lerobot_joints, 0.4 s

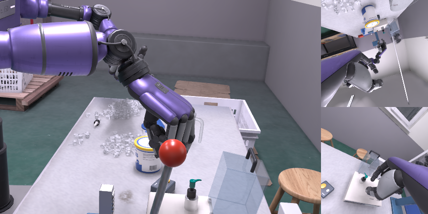R joints 98 77 -94 98 62 -63 52, 797 -741 962, 1 -1 -100, 92 -40 2, 7, tips 37 52 218, 37 110 219, 10 60 133, -16 57 117, -34 59 109. L joints 88 26 -118 94 -117 -55 39, 728 -103 1121, 25 -51 82, 26 85 45, 7, tips 37 -54 218, 37 -115 220, 10 -60 133, -16 -58 117, -34 -59 110. Torso joints 422. Camera 662 -1716 1457, 10 94 -34, 99 -8 6
{"right_j1.pos": 97.7, "right_j2.pos": 77.1, "right_j3.pos": -94.0, "right_j4.pos": 98.2, "right_j5.pos": 61.6, "right_j6.pos": -63.4, "right_j7.pos": 51.7, "right_grip.pos": 4, "right_thumb_x.pos": 36.9, "right_thumb_y.pos": 51.7, "right_thumb_z.pos": 218.2, "right_index_x.pos": 37.2, "right_index_y.pos": 110.0, "right_index_z.pos": 219.1, "right_middle_x.pos": 9.6, "right_middle_y.pos": 60.1, "right_middle_z.pos": 132.7, "right_ring_x.pos": -15.7, "right_ring_y.pos": 57.1, "right_ring_z.pos": 117.3, "right_little_x.pos": -34.5, "right_little_y.pos": 58.7, "right_little_z.pos": 109.5, "left_j1.pos": 87.8, "left_j2.pos": 26.2, "left_j3.pos": -117.8, "left_j4.pos": 94.0, "left_j5.pos": -117.2, "left_j6.pos": -54.8, "left_j7.pos": 38.7, "left_grip.pos": 4, "left_thumb_x.pos": 36.6, "left_thumb_y.pos": -54.0, "left_thumb_z.pos": 218.2, "left_index_x.pos": 36.9, "left_index_y.pos": -114.5, "left_index_z.pos": 219.6, "left_middle_x.pos": 9.8, "left_middle_y.pos": -59.9, "left_middle_z.pos": 133.1, "left_ring_x.pos": -15.9, "left_ring_y.pos": -57.8, "left_ring_z.pos": 117.3, "left_little_x.pos": -34.4, "left_little_y.pos": -58.8, "left_little_z.pos": 109.8, "t1.pos": 422.3}

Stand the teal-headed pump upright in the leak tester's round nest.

{"done": true}
